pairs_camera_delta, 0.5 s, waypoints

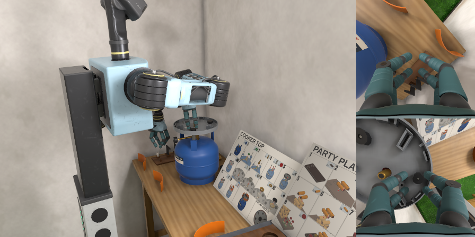R 65 28 1389, 18 94 30, -3 31 -95, 31, tips 19 -23 131, 19 24 131, -19 23 131, -19 -23 131. L -97 136 1606, 5 95 31, -86 -11 50, 12, tips 18 14 131, 19 -14 131, -19 -14 131, -19 14 131. Base. Camera 1466, -5 -95 -31

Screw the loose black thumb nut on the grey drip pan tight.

R: position x=-3 y=-2 z=+5 rotation rx=-1.0 ry=-66.1 rz=-26.2 grip=-1 thumb thumb_x=+0 thumb_y=+0 thumb_z=+0 index index_x=+0 index_y=+0 index_z=+0 middle middle_x=+0 middle_y=+0 middle_z=+0 ring ring_x=+0 ring_y=+0 ring_z=+0 | L: grip=-1 index index_x=+0 index_y=+0 index_z=+0 middle middle_x=+0 middle_y=+0 middle_z=+0 ring ring_x=+0 ring_y=+0 ring_z=+0 | base forward=+0 left=+0 turn_left=+0.0
